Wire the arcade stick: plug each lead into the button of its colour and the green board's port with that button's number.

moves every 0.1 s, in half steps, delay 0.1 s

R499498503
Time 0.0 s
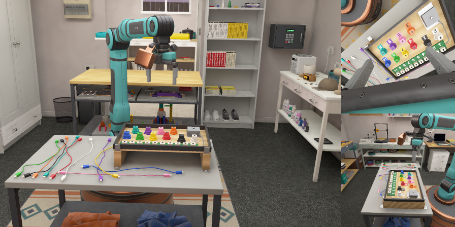C517 R492573590500600500591500458110

E503510
E512534
E523568
E534600
E541621
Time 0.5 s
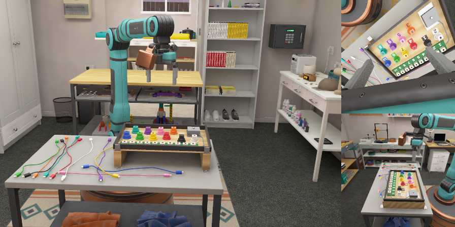C517 R492573590500600500591500458110

E543626
E539613
E529585
hold
hold
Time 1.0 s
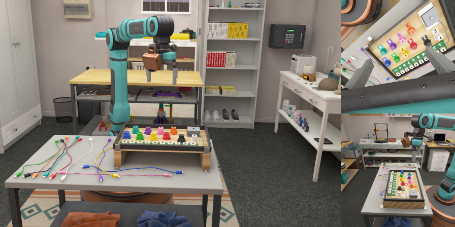C517 R492573590500600500591500458110

hold
hold
hold
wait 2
R479504503502498499460
R460514503503494496460
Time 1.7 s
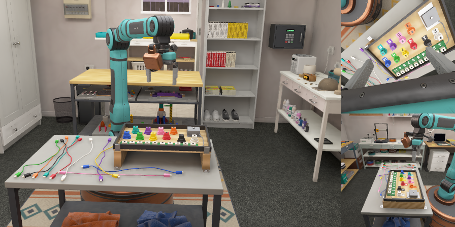C517 R492573590500600500591500458110

R431526503505490496460
R409536504509484496460
R384546505514478496460
R365554504517472495478
R355558505521466494500
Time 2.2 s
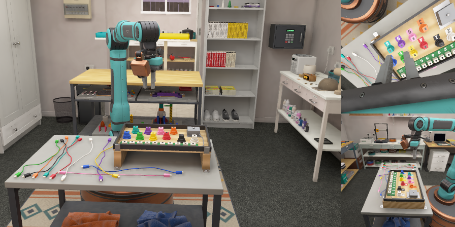C517 R476580590502600506594500467021

R350562505523464494500
R350562505526460495500
R349562504528458496500
R348560504528456499500
R350560505530456501500
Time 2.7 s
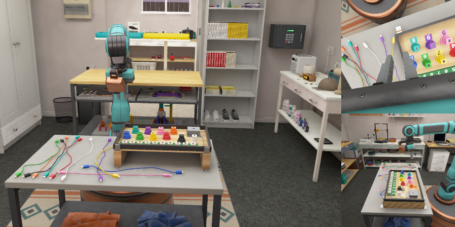C517 R447592590503597523600499492021

R350562504530454504500
R352562505530454504500
R351564504530456506500
R350566505529456508500
R351570504527458509500
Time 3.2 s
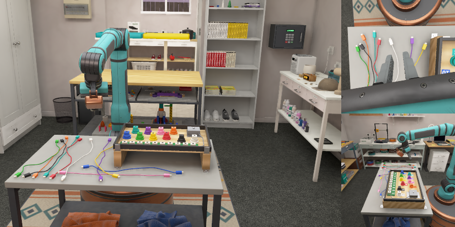C517 R418605590492591541598499521021

R353572503524460510500
R363576504520466510500
R376578501517470511500
R400574501513476510500
R424568502510482507500
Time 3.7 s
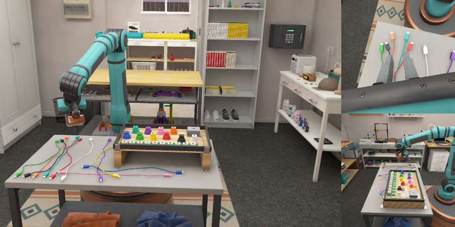C517 R391620591476583551590499544021

R452554503506488505500
R474540502
R488522500
hold
hold
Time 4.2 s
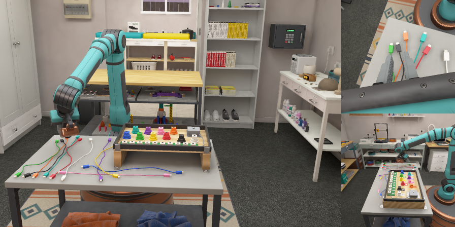C517 R383629591470580552587500550021

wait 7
R500496504
hold
hold
hold
hold
R496508511500498500495
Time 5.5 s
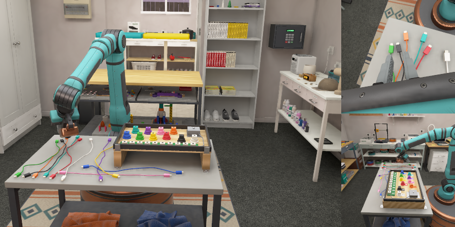C517 R383629591470580552587500550021

R490518522
R482534536500496500500
R479544541500496500500
R483552534
R489552522
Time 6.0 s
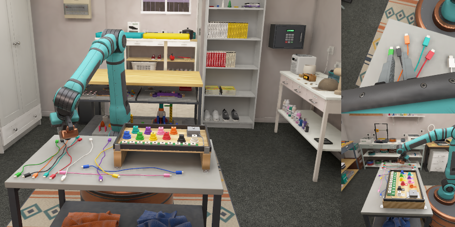C517 R381633595469580552586500551016

R496544511
R500532504
R501518503
hold
hold
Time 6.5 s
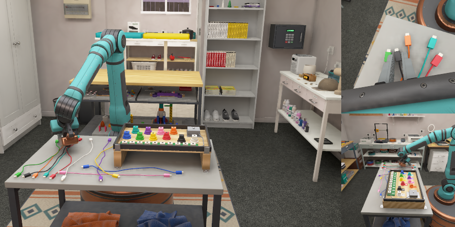C517 R379642598469580552586500552016

hold
R499498502500498500484
hold
hold
hold
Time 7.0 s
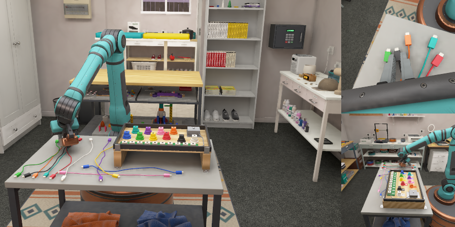C517 R379642598469580552585500552011

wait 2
R502478501498500499500
R502454497497500498500
R506422490495498497500
R511400479491494495500
R520378460488490493500
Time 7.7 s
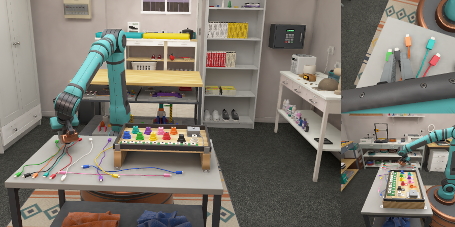C517 R380637597469581550585500553011

R529364443485488490500
R537358424482486488500
R544360414480484487500
R548366404477484484500
R552372396476482482500
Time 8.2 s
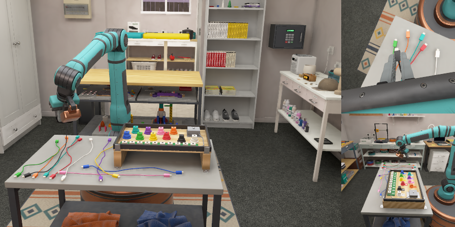C517 R385612585471587539580500560011

R554378390476480479500
R556384386476480478500
R562390385475478476500
R569396385476478476500
R581404387475478474500
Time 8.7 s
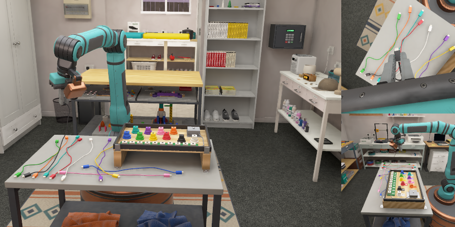C517 R395590566478595523573500568011

R592410391476478473500
R603422397476478471500
R615432403475476471500
R625446413478476469500
R636456421479476469500
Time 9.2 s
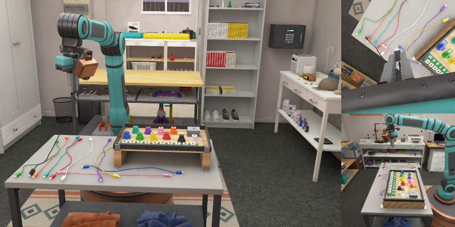C517 R414571542495600504561500580011

R643470433480478468500
R649482442480478466500
R652496453481476465500
R653504460482476464500
R657514466484478466500
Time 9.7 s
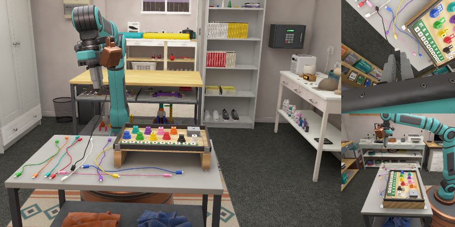C517 R441566529516598491547500588011

R657520470485478465500
R659526474486478465500
R659530475487478464500
R656538477489478466500
R656546480490478465500
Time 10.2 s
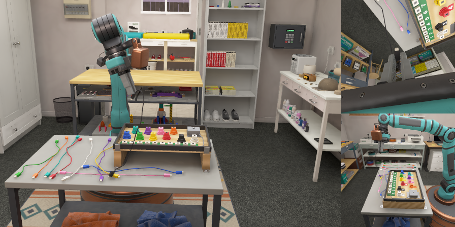C517 R472570522539591486533500594011

R652560484491480465500
R649572490493480467500
R641586504494482467500
R632594524495482468500
R622580560494482471500
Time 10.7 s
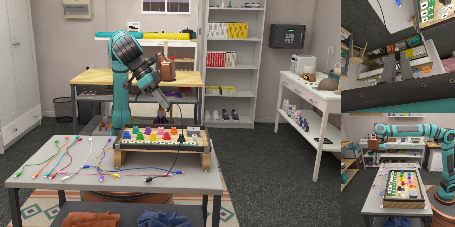C517 R502581519560579489519500598011

R611564593495484472500
R595562616496484474500
R576574618499486476500
R549590592500488480500
R529596560501492486500
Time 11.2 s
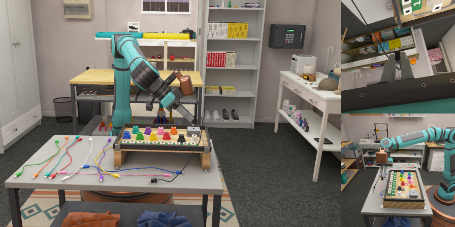C517 R523596535574566494508501600011

R512582531500494492500
R505560514500498496500
R500532508
hold
hold
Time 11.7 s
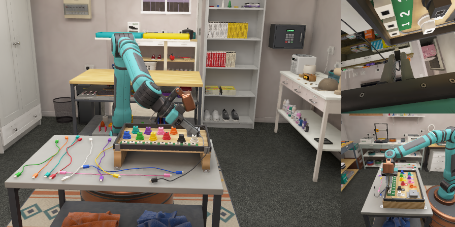C517 R527611542579561497504500600011

hold
hold
hold
hold
hold
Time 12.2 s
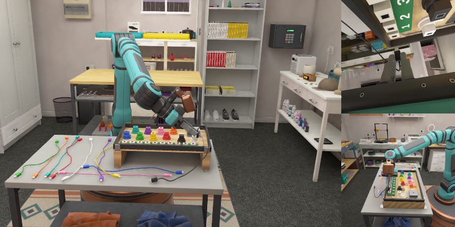C517 R527612542579561497504500600011

R484504505
R472510505
R472518505
R482522505
R494522502
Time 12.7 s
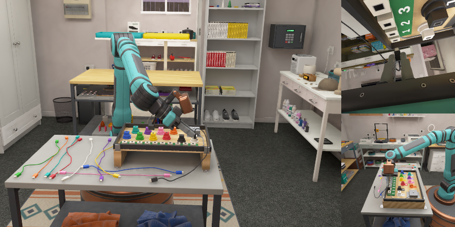C517 R524613543579561497504500600011

R498520502
R500518502
R500518504
R502520504500500502500
R504524502
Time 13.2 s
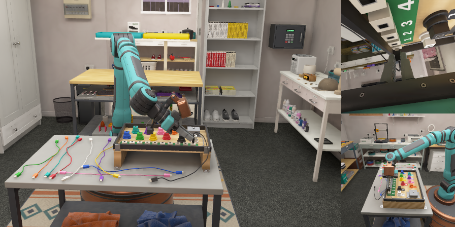C517 R523617543579561497504500600011

R504524502
R504514502
R502506502
R500498502500500502500
R500496502
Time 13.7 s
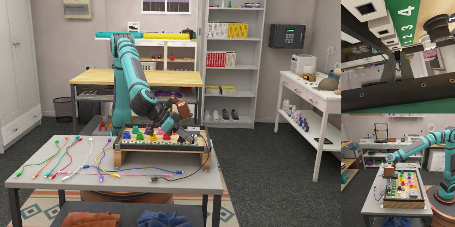C517 R523618543579561497504500600011

hold
hold
hold
R500496502500500500510
hold
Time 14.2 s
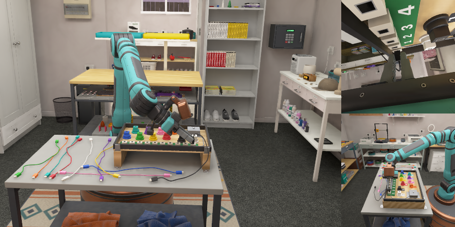C517 R523618543579562497504500600011

hold
hold
hold
R494482502
R488462500
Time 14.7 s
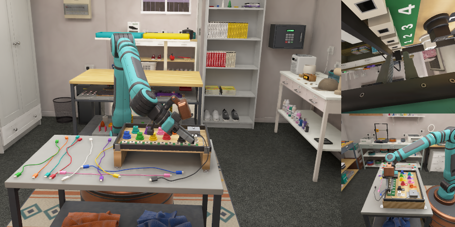C517 R523618543579562497504500600021

R478434497498498508500
R470416491499494520500
R461410473499488538500
R453414453500484558500
R449438433497482572500
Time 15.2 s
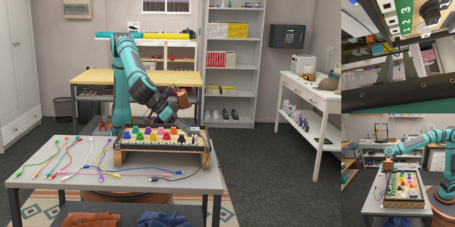C517 R519607541573568499501500600021

R447466419495480580500
R445492414493478582500
R446510412490478584500
R442524416488478583500
R442532420485478585500
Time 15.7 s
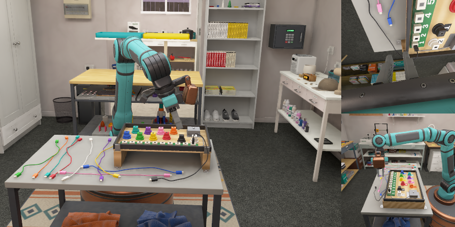C517 R510600528536593504488500599021

R443544428483478580500
R447556435482480574500
R459566448484482564500
R470570464485486552500
R481562478490488537500
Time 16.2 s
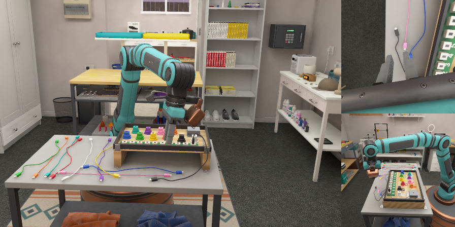C517 R499610511480598494473500596021

R490548491
R495530496497496510500
hold
hold
hold
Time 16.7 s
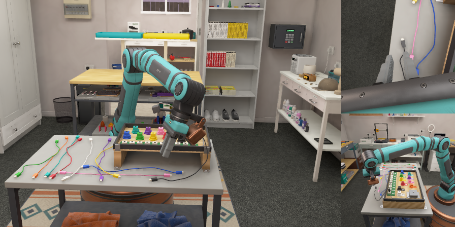C517 R496619508465593488468500595021

hold
R490510505497502509500
R479524506494504519500
R468544508491506528500
R463558509489506534500
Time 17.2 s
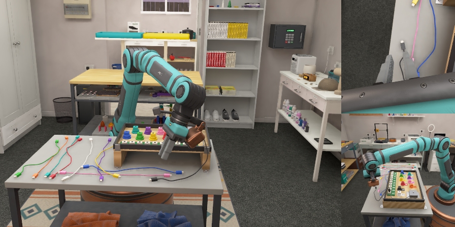C517 R495622509459590487469500595021

R463568510490506532500
R470574508491504529500
R481574507
R490568505497502510500
R495554503
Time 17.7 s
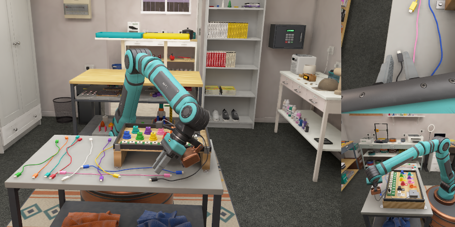C517 R489636510443580484473500596021

R497536503
R499520502
hold
R499500502
R499498502498500499479
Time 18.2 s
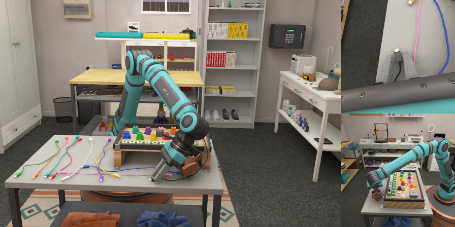C517 R489643510442580484473500596021

hold
hold
hold
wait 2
R505476505501500498500
R510454509502500494500
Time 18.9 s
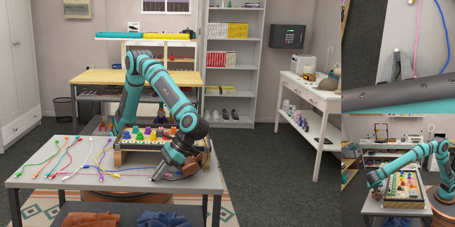C517 R489643510442580484473500596012

R520424516504502485500
R531406523507506473500
R547390532511508460500
R562382539512510447500
R577384548514512437500
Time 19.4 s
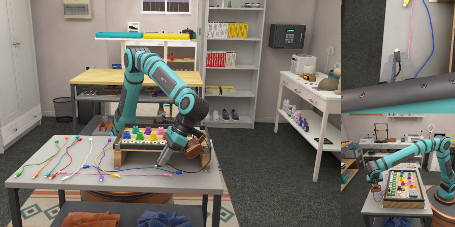C517 R494628513454588489476500597012

R586392555515514429500
R593404559514514425500
R598416562513514423500
R598424568512514423500
R596430574511516421500
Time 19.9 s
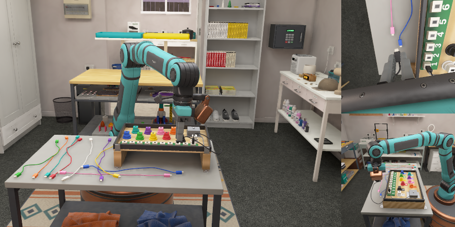C517 R510610522494600499484500599012

R583432588509516420500
R565436600507516420500
R525444615506514422500
R489462623504514424500
R457500622502514428500
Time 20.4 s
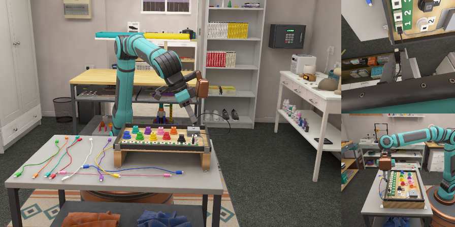C517 R524597542549587502495500600012

R443538612501514432500
R450572583499512444500
R464584554500510458500
R480576528500506476500
R490556514
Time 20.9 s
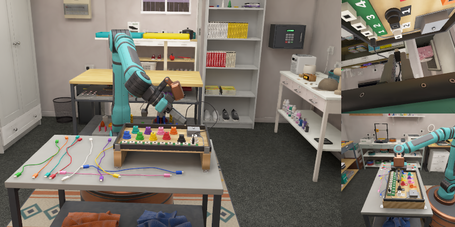C517 R516606559580561498503500600012

R496532508
hold
hold
hold
hold
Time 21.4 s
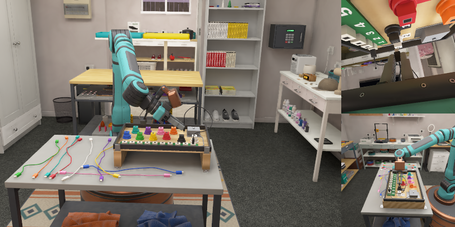C517 R515612560581558497504500600012

hold
hold
hold
R490498502
R484500505
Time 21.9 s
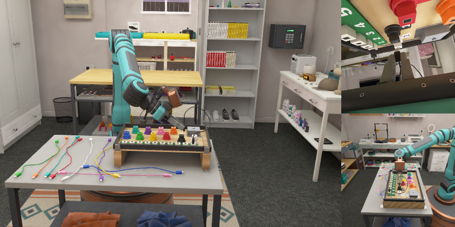C517 R515612560581558497504500600012

R484506505
R488512504
R494516502
R498518502
R500518502
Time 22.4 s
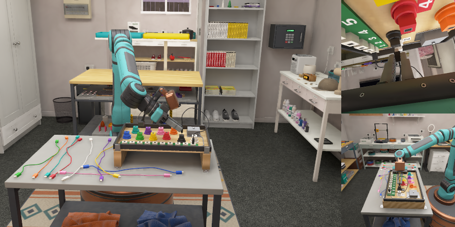C517 R513614560581558497504500600012

R500518502
R502520502
R504524502500500502500
R504520502
hold
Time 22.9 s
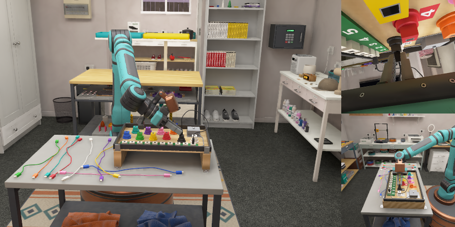C517 R513617561582558497504500600012

R502508502
R500500502
R500498502500500502500
R500496502
hold
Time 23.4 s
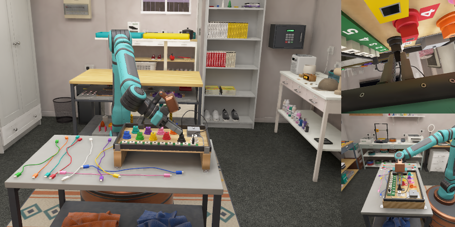C517 R513617561581558497504500600011

hold
R500496502500500500510
hold
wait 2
R498494502
R492476504
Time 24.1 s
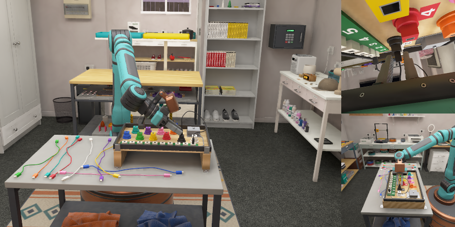C517 R513617560581558497504500600021

R480456505498502502500
R462432511498506508500
R441418516501512516500
R413416528503522528500
R388426539505530540500
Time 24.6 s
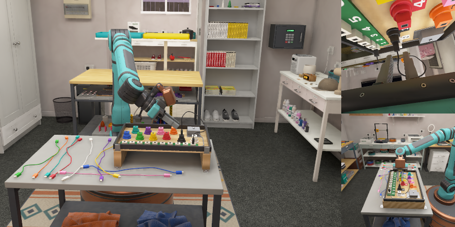C517 R509609561579561495506500600021

R370446548509538549500
R362468553511542555500
R361486552517546558500
R363498552521546559500
R365506551525548559500
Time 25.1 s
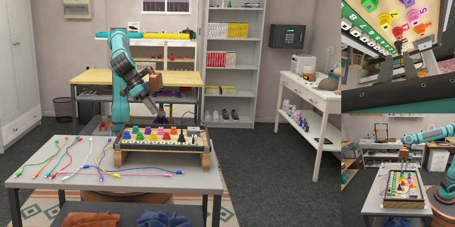C517 R485599570554582484530499596021

R369512548529548559500
R370516548534550559500
R374520548538550557500
R374524547541550554500
R373528547545548551500
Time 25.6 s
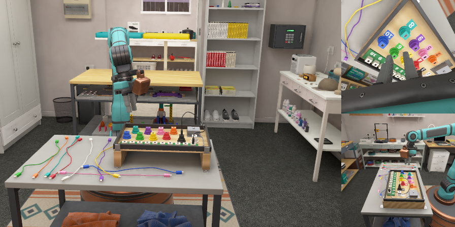C517 R459601579515599491559499581021

R371532546549548548500
R371536548549548545500
R371546548552546541500
R372554547553544536500
R380570544550540529500
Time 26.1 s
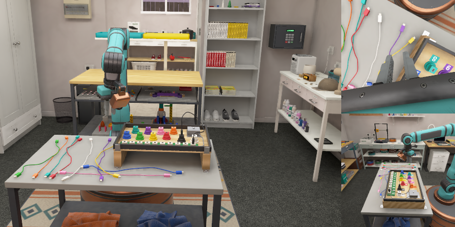C517 R434608588486597522582499557021

R393580539547536523500
R418584532538530518500
R445582523529522513500
R468566515519514508500
R486548510
